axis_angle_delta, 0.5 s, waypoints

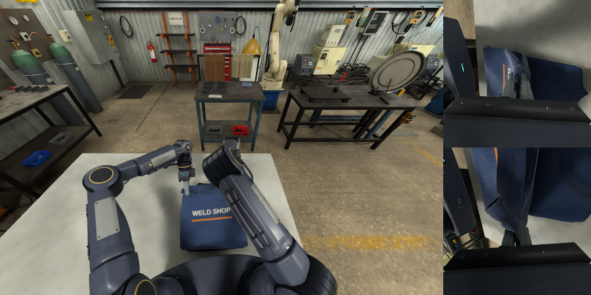R 454 -111 954, -56 0 -83, 83 0 -56, 8. L 454 121 954, -56 0 -83, 83 0 -56, 10. Base. Camera 57 -7 1607, 73 -8 -68, -10 -99 0

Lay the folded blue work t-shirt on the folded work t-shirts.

right position: 3.0 0.0 -4.1; rotation: -0.05 1.00 0.02 5.6; gripper: 0.6
left position: 3.0 -0.1 -4.1; rotation: -0.02 1.00 0.01 5.6; gripper: 0.8
base: 0.0 0.0 0.0
